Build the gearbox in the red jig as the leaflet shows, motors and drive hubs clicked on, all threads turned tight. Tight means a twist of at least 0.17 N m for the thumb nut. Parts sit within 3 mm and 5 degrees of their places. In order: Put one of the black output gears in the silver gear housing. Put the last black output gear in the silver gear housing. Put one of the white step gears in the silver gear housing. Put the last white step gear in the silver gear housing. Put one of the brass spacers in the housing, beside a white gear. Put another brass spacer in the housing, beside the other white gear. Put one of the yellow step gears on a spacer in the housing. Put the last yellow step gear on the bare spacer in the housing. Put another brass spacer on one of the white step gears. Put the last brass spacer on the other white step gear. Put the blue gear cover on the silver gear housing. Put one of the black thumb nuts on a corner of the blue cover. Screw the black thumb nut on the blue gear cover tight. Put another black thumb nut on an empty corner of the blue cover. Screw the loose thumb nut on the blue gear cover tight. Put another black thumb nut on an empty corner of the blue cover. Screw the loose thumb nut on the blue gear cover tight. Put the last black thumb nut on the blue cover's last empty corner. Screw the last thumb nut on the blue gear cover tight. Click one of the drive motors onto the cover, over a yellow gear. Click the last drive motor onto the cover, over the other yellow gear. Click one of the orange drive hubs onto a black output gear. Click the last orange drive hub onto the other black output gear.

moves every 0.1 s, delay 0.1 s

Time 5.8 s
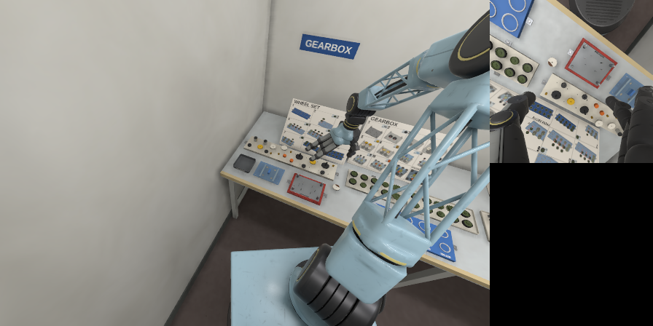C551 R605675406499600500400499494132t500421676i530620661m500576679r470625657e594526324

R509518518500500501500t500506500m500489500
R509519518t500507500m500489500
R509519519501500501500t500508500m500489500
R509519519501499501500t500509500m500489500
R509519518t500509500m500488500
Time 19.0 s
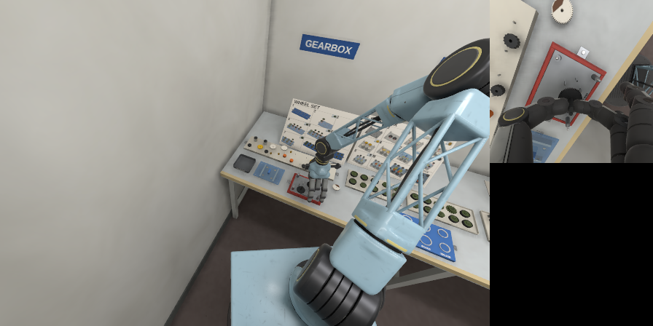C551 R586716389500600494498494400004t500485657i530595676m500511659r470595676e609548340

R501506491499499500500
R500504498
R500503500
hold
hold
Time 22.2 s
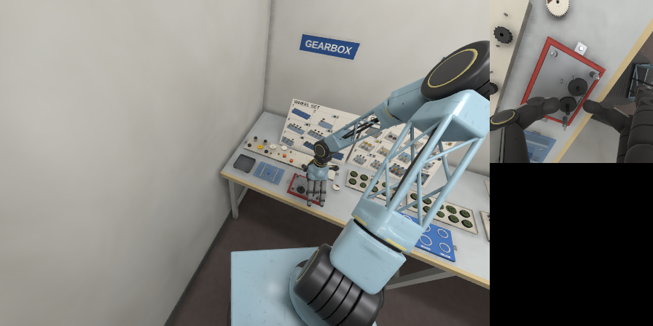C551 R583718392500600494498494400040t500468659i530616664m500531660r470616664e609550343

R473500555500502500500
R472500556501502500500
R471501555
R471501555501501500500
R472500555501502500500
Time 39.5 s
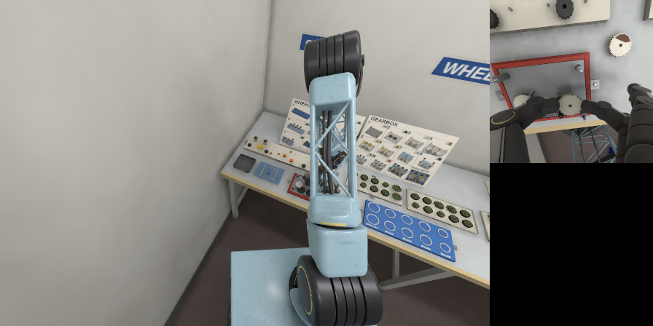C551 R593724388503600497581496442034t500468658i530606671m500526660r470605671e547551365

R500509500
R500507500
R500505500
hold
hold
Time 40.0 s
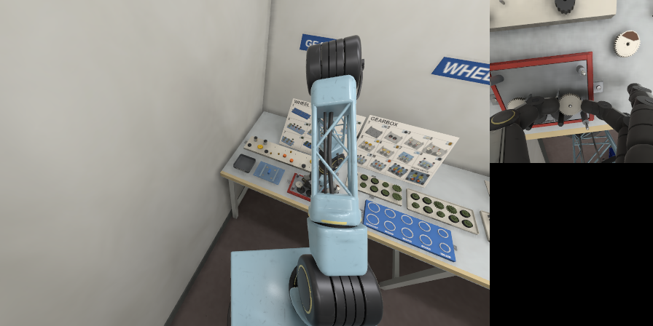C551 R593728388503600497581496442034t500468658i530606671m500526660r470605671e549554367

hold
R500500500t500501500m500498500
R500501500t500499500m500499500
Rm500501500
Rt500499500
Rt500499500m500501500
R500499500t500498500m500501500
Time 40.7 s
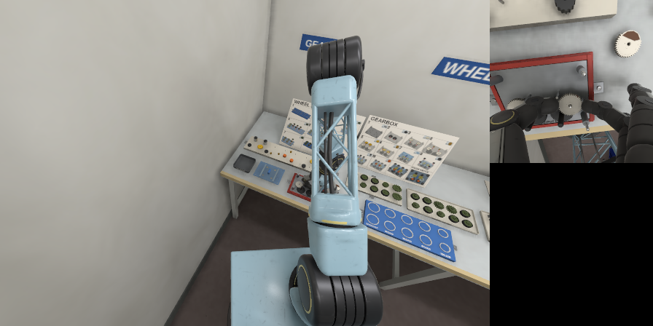C551 R593729388503600498581496442037t500467658i530606671m500527660r470605671e549554367

R500494500t500496500m500504499
R500488501t500497500i500501499r500501499
R498482506t500499500i500510493m500504500r500510494
R496480514t500501500i500514490r500513492
R492484529i500515489r500513491e468502500
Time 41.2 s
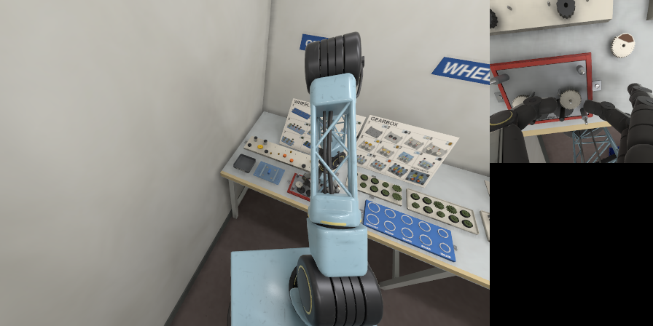C551 R593724389503600498581496442043t500464658i530608670m500531660r470607670e547551366

R487490544i500510492r500510492
R483497555i500506495r500507494
R483500559
R483501559i500502498r500503497
R483500560
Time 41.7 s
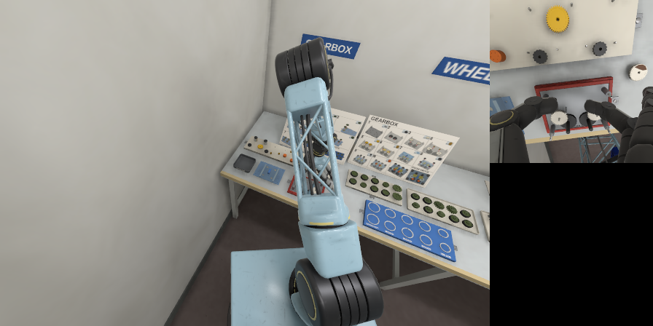C551 R586719411503600497581496442043t500466658i530623658m500532660r470623658e531558369

R482500560
R482500560
R482501559
R483501557
R486502551
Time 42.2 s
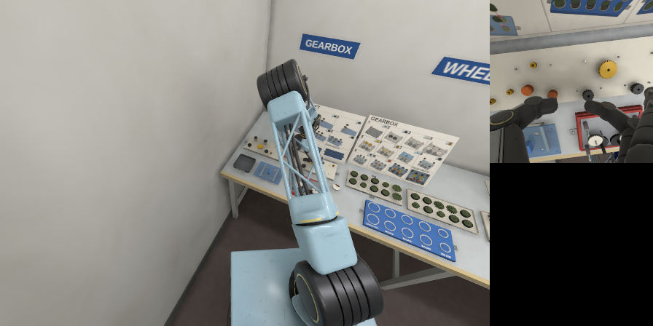C551 R577719441503600497581495442043t500466658i530624657m500532660r470624657e523573376

R488504542e498527511
R492507528e499521508
R494509516e500514505
R498507507e501507502
R500505502
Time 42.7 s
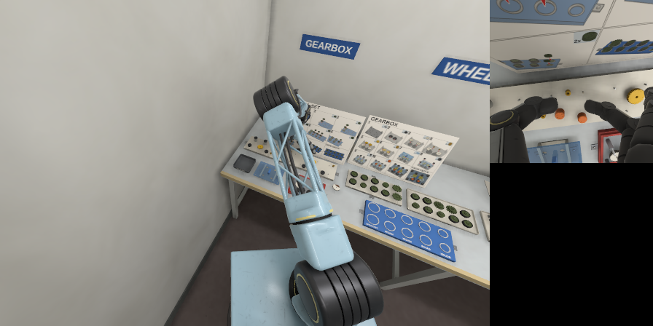C551 R572722460503600497581495442043t500466658i530624657m500532660r470624657e522586381

hold
hold
R500500500501500500500
R500500500
hold
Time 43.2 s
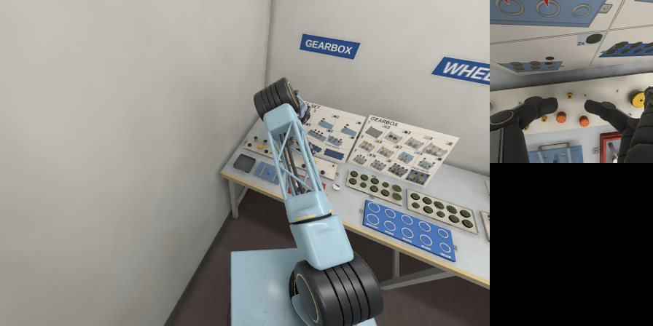C551 R572723461503600498581496442043t500466658i530624657m500532660r470624657e522587381

Rt500503500m500498500
Rt500506500m500495500
R500501500t500506500
Rt500505500m500495500
R500502500m500495500
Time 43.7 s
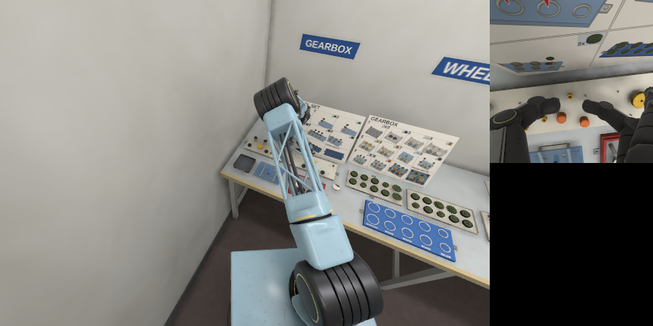C551 R572723461503600498581496442034t500470658i530624657m500528660r470624657e522587381

Rt500503500m500495500
R500501500m500495500
R500501500t500503500m500495500
R500502500t500503500m500495500
R500505500t500504500m500495500
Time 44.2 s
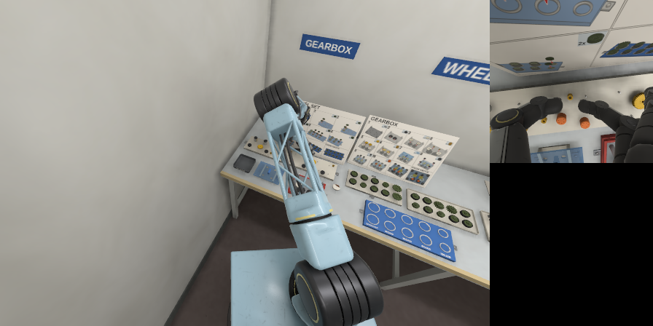C551 R572724461503600498581496442025t500474658i530624657m500521660r470624657e522588381

R500508499t500504500m500495500
R500511499t500504500m500495500
R500511500500500501500t500504500m500495500
R500509500t500504499m500495500
R501505500t500505499m500495500
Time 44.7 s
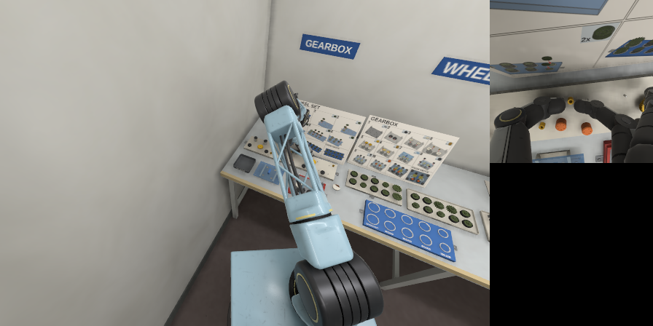C551 R571729461502600498581497442012t500479658i530624657m500514660r470624657e523590382

R500502500t500505499m500495500
Rt500504500m500495500
Rt500500499m500499499
Rt500501499i500496504m500497498r500497503
Ri500495505r500496504
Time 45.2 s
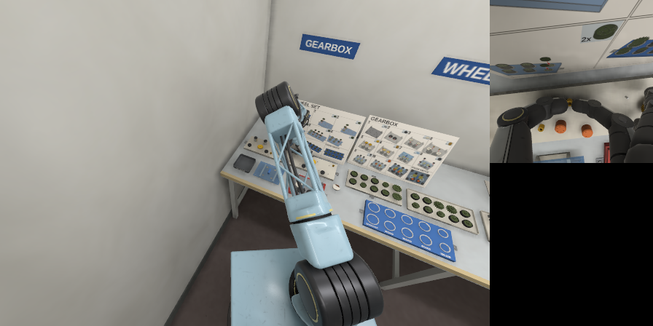C551 R571729461502600498581497442005t500482658i530624657m500510661r470624657e523591383

R500500500t500502499i500493506m500496498r500494505
R500494499i500494505m500496499r500492506
R501487498500499500500i500497503r500492506
R503477492500497500500i500496503m500497499r500494505
R506473482500495500500t500502500i500498502m500498500r500495504
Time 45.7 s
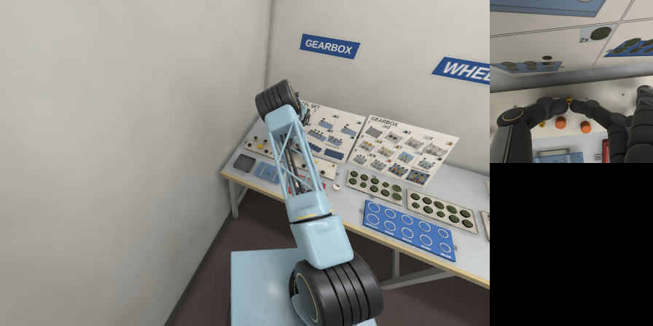C551 R572726460502600498582497443000t500483657i530618663m500507659r470615664e523589382

R510477466500491500500i500499500m500499500
R514487451500488500500
R517495442499485500500t500502500i500504497m500498500
R519498438499484500500m500498499r500499501e513464484
R516500445499486500500e514470486
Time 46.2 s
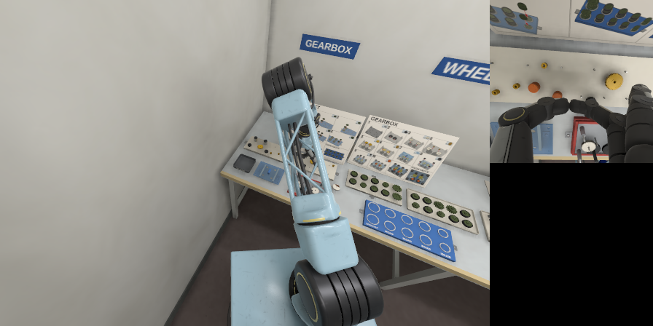C551 R578719439503600499592497460000t500485657i530612667m500506659r470611667e526570375

R509500467499492500500t500502499m500498499
Rr500500499
Rr500501499
Rr500500499
hold
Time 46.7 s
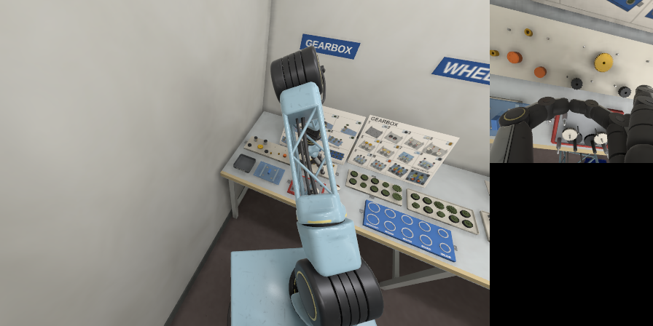C551 R581719427503600499595497470000t500485657i530616664m500506659r470611667e531562371

R500499500500499500500
R502497500500495500500t500499500i500502498m500503500r500504498
R505495500500489500500t500494501i500505496m500510501r500508494
R510495501500478500500t500491501m500515501r500511492
R514496502500469500500m500514500r500511492
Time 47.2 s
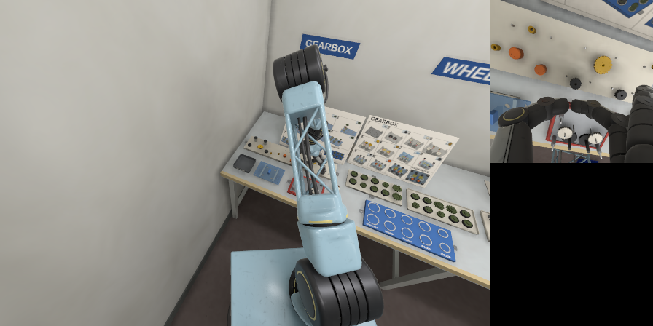C551 R583717427503600499598497480005t500483658i530617664m500511660r470615664e532561371

R516498502500463501500t500494500i500505496m500509500
R517499501500461501500i500504496
R517500501500461500500
R517500502500461500500i500504496r500501499
R516500502500461501500
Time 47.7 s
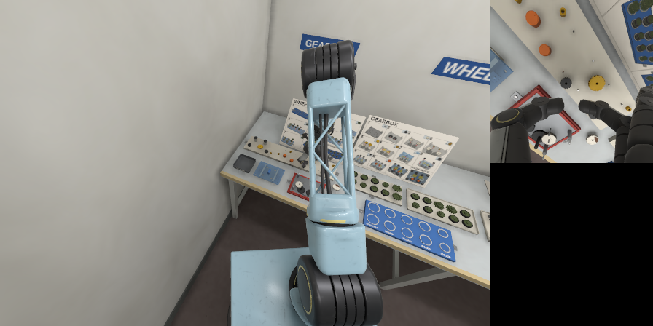C551 R590717428503600501592497539023t500476658i530621660m500522660r470624658e547557369

R517500502500461501500
R518499501500461500500
R517500501500461500500
R517500502500461501500i500505496
R517500502500461501500
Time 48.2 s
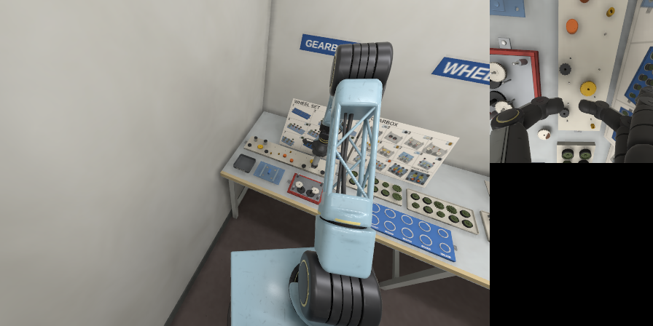C551 R600717429502600502537497593024t500475658i530621660m500522660r470623658e565555367

R517500502501461501500i500503497
R516500501501461500500
R517500501500461500500
R517500502500461501500
R517500502500462501500e530506492
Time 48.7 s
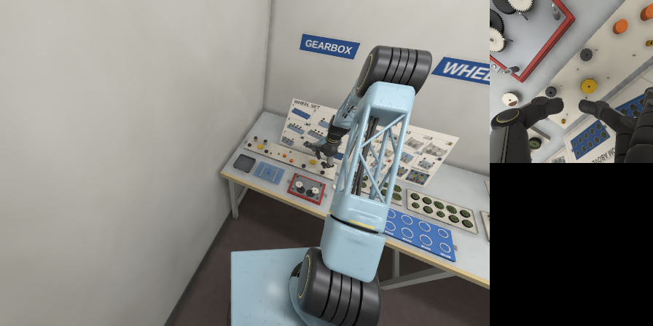C551 R608717430499600503468497595024t500475658i530625657m500522660r470623658e582556363

R518500502500462500500
R516500502500461500500
R517500503501461501500
R518500501500461501500
R517500502500461500500
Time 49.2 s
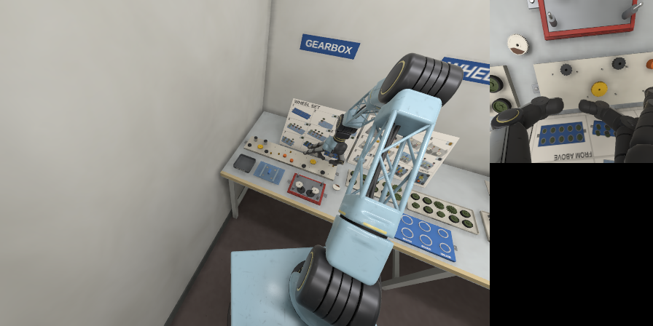C551 R617717431497600502414497551024t500475658i530625657m500522660r470623658e597560358

R516500502500461500500
R517500503501461501500
R517501501500461501500
R517501502500462500500
R515506502500463500500
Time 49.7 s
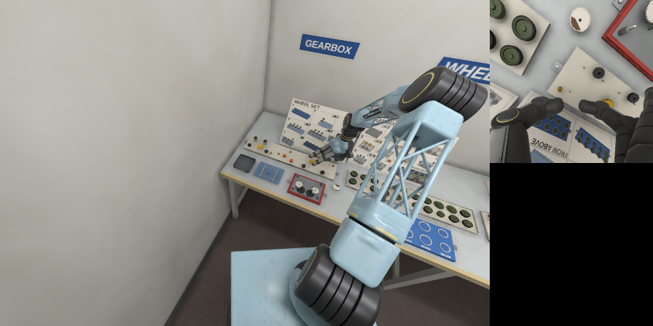C551 R625717432496600499402496483024t500475658i530625657m500522660r470623658e612566353

R514511502501467500500
R510514501501477500500
R505513501500488500500
R500509500
R500506500500499500500
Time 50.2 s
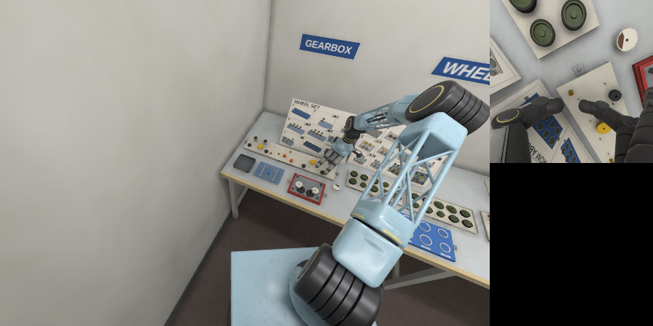C551 R631722433497600498417496444024t500475658i530625657m500522660r470623658e620574351

R501502500
hold
hold
R500505499t500504500m500497500
R499510498t500505500m500495500
R499514498t500505500
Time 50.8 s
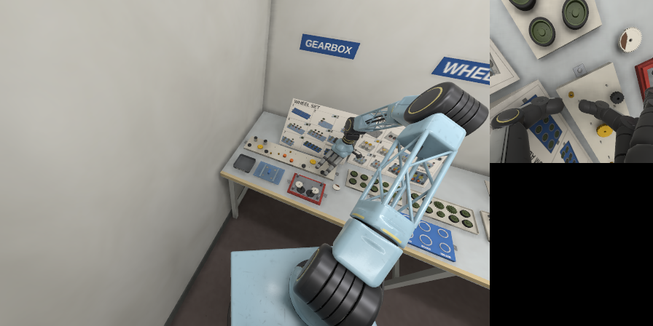C551 R631724433497600498418497443023t500476658i530625657m500522660r470623658e621575352

R500514498t500504500m500495500
R500511499t500503500m500495500
R500507500t500503500m500495500
Rt500504500m500495500
Rt500504500m500495500
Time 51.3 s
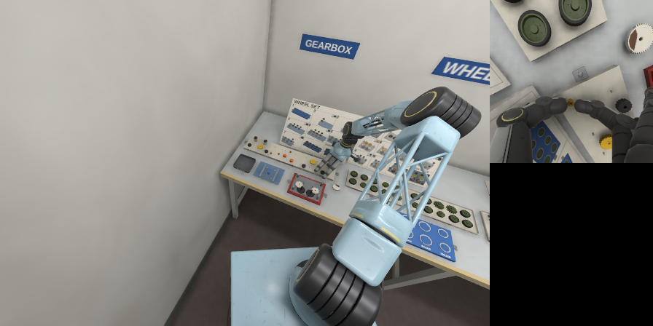C551 R631730432497600498418496444010t500481658i530625657m500514660r470623658e621579353

Rt500500499m500499499
Rt500500498i500495504m500498498r500499501
Ri500493506r500497503
Rt500502499i500493506m500496499r500495504
Ri500493505
R500499500i500492506r500497503
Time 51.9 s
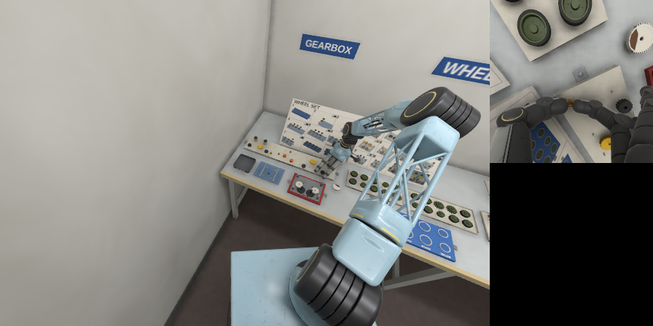C551 R631730432497600498418496444007t500482657i530620661m500512659r470622660e621579353

R500494500r500495503
R499488499i500496503m500498499r500496503
R494478494t500502499r500499501
R486472487
R473477476
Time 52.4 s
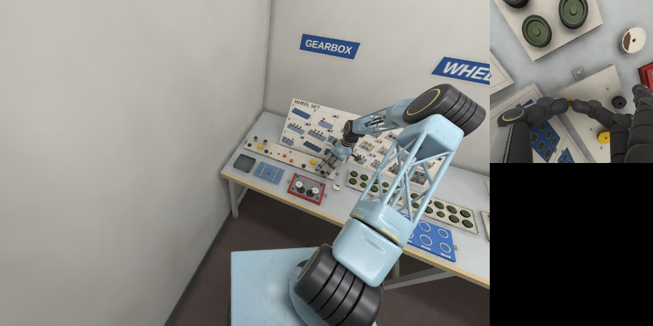C551 R630725431497600498418497444005t500483658i530611667m500511660r470611668e621575352

R463487466
R456495459
R453498456
R452499455
R453500456
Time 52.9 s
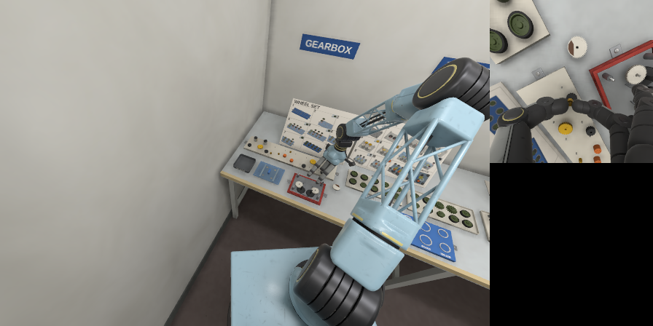C551 R611719414498600499418497443005t500483657i530611667m500511660r470616664e612557347

R457500461
R465502466
R475504476
R484505485
R493505494
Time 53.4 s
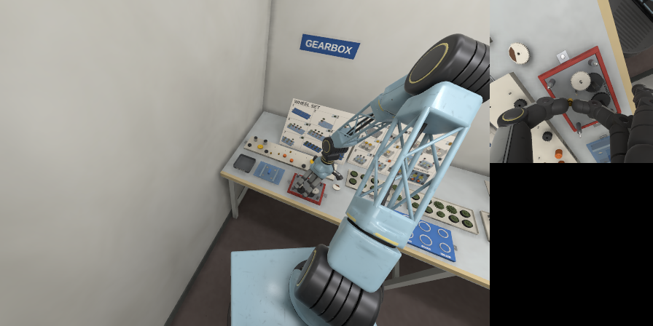C551 R592720396498600499418497444004t500483657i530611667m500511660r470617664e600547346

R498505498
hold
R500501500
hold
hold
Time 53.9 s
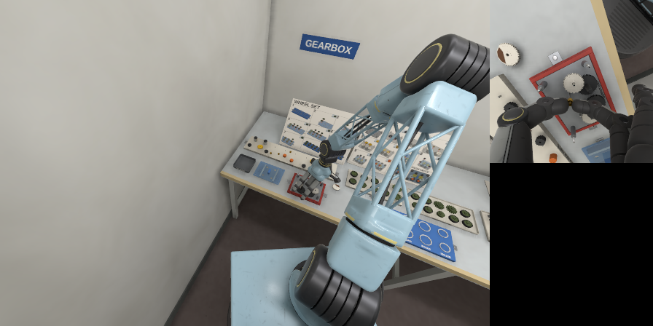C551 R590721394497600498418496444004t500483657i530611667m500511660r470617664e599548347

R501503500
R502506499
R502509499
R501509500
R500510500
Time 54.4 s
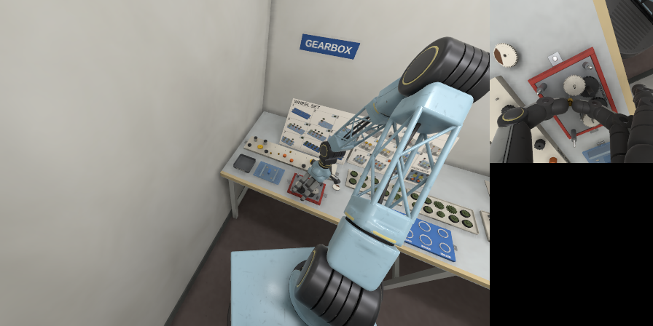C551 R590724394497600498418496443004t500483657i530611667m500511660r470617664e600549348

R500509500
R500507500
R500504500t500501500m500498500
hold
hold
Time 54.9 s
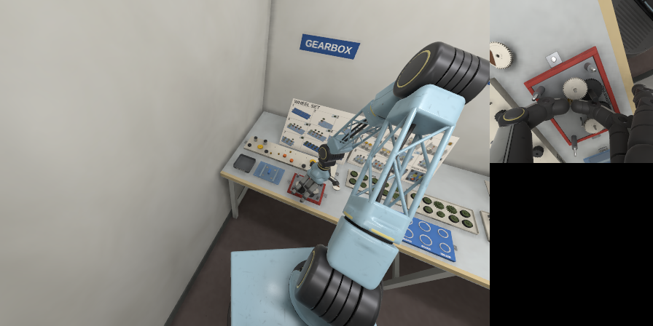C551 R591728394497600498418496444002t500485657i530611667m500509659r470617664e600552351

Rt500501500
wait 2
R500501500m500499500
Rt500499500m500501500
hold
R500501500t500498500m500502500
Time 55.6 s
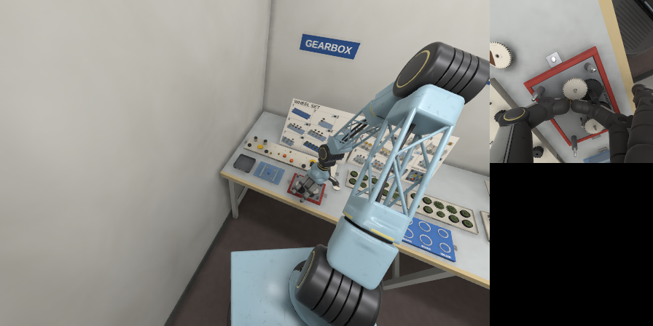C551 R590728394497600498418496444001t500485657i530611667m500509659r470617664e600552351

Rt500498500
R500500500t500496500m500504500
R500495500m500505501
R500490500t500498500m500505501
R500487500i500504497m500504500r500503498
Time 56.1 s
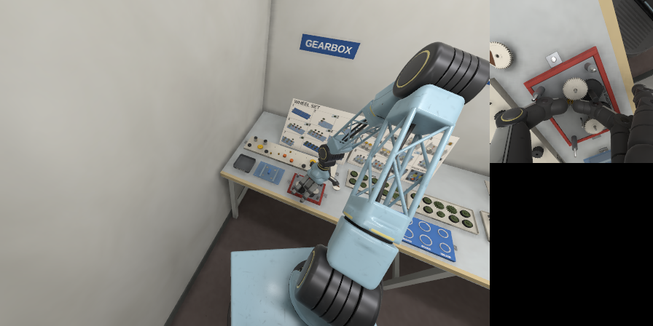C551 R590727394497600498418496444008t500482657i530611667m500513659r470617664e600552351

R500487500i500509494m500503500r500505496
R500491500t500500501i500511492r500506495
R500495500i500509493m500501501
R500498500r500505496
Ri500503497
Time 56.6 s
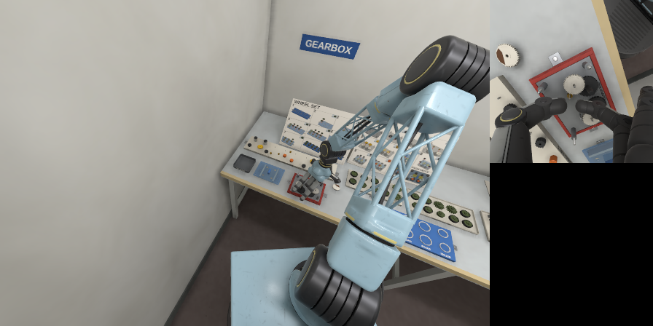C551 R590722394497600498418496444013t500481658i530622660m500517660r470621660e600548348

hold
Rr500502498
R500499500t500498500i500503497m500501500
R498495503t500495500i500504496m500505500r500503497
R495491507
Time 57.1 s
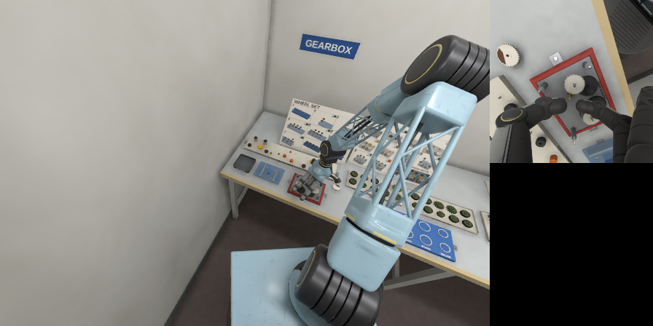C551 R591722394497600498418496444014t500481658i530621660m500517660r470622659e600548347

R488490519
R480493531
R472497543i500505496
R467499550e477514525
R465500554i500503497e475517527
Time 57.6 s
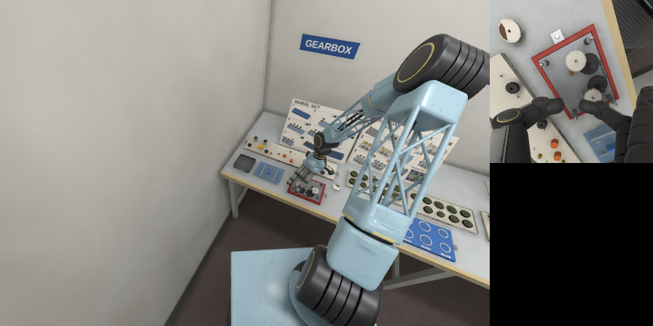C551 R583718405497600498418496444023t500476658i530622659m500522660r470622659e596549351

R465500554e477519526
R465500554e479521525
R466500554e479523525
R465501553e478525525
R466501552e478526524
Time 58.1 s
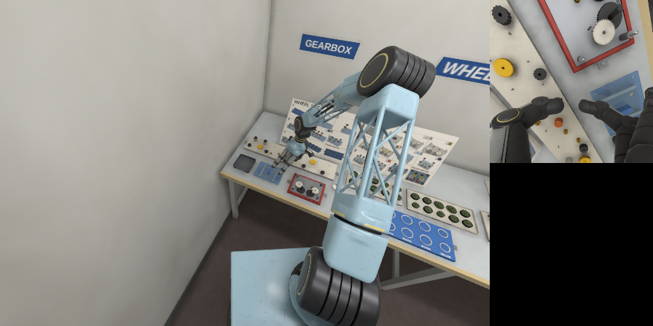C551 R565718433497600497418496444024t500476658i530625656m500522660r470622659e584560364

R470503546e479526521
R475506538e482525518
R483509525e488520513
R491510515
R497509506
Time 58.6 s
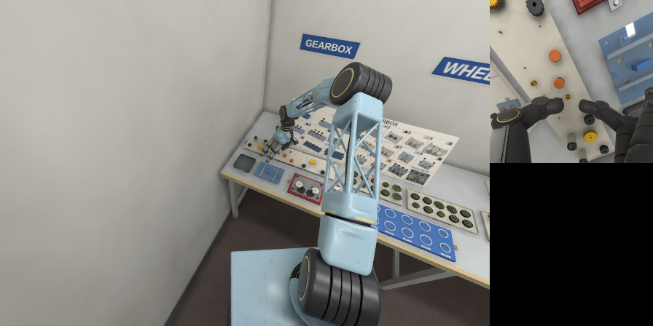C551 R551720454497600497418496444024t500476658i530625656m500522660r470622659e575573374

R500506502
hold
R500501499
hold
hold
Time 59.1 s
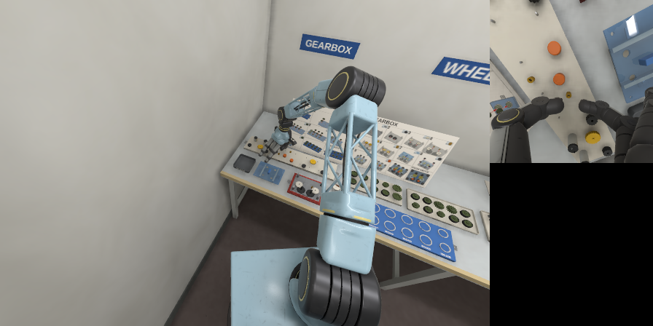C551 R550723456497600498418496444024t500476658i530625656m500522660r470622659e574576376

R502504500t500502500m500498500r500502498
R503510501t500505500m500495500
R503514501t500505500m500495500
R501514501t500504500m500495500r500503497
R500510500t500503500m500495500
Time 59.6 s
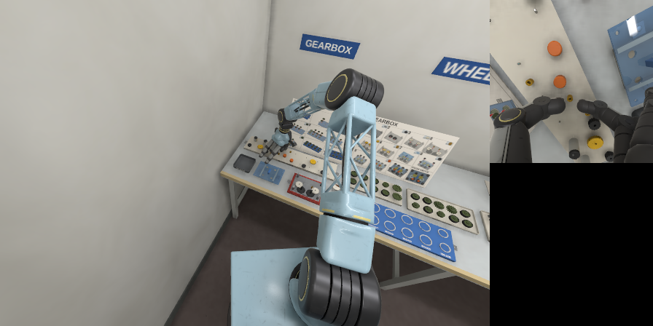C551 R551727456497600498418496444017t500479658i530625656m500519660r470621660e575578377

R500506500t500503500m500495500
Rt500503500m500495500
Rt500504500m500495500
R500500499t500504500m500495500
Rt500501500m500498500
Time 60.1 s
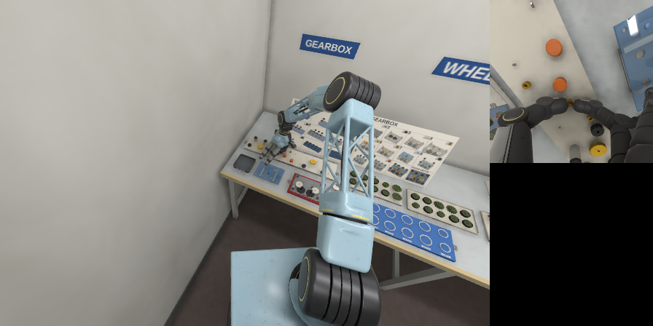C551 R551729457497600498418496444006t500483658i530625656m500512660r470621661e574580378

Rt500501499i500497502m500497498r500503498
R500500500t500501498i500493506r500499500
R500495500t500502498i500493506m500496497r500498502
R500488499i500494505m500497499r500495504
R503478494500497499500i500493505m500497499r500492506
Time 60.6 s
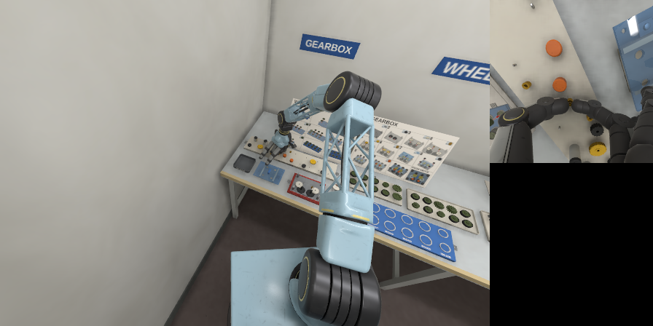C551 R551729456497600498418496444004t500484658i530621660m500510660r470620660e575580378

R507472486500492499500i500493505r500495504
R514476473500485500500r500496503
R521486459500479501500r500497502
R526495450500474501500
R528498445500472500500
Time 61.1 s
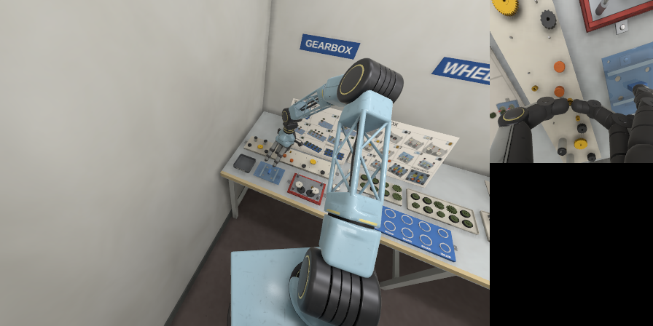C551 R555719448498600498427497432003t500484658i530612667m500510660r470614666e581567370

R528500443499471500500
R528499443499471500500
R528500444499471500500
R527500446499472500500
R523501453499475501500
